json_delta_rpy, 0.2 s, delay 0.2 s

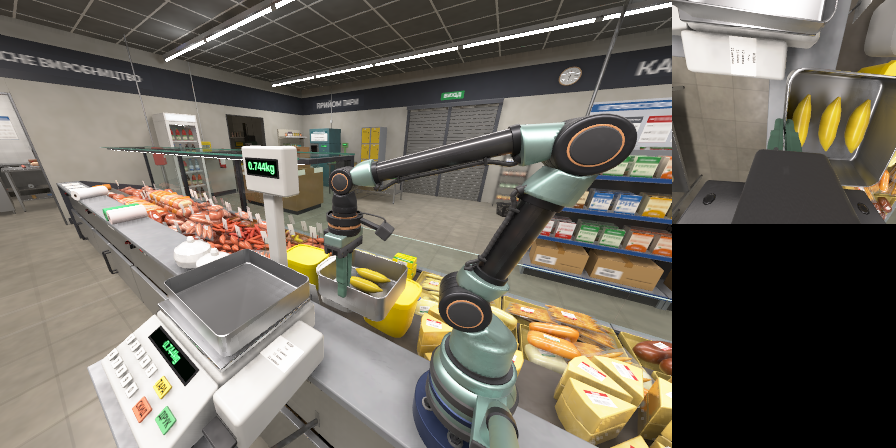R 254 46 1124, 0 0 -100, 0 -100 0, 2. Camera 34 384 1422, 54 -76 -35, -81 -58 0

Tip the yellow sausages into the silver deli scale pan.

{"arm": {"position": {"x": 11.8, "y": 18.2, "z": 16.8}, "rotation": {"roll": 1.2, "pitch": -4.6, "yaw": -0.8}, "grip": 0.00}}
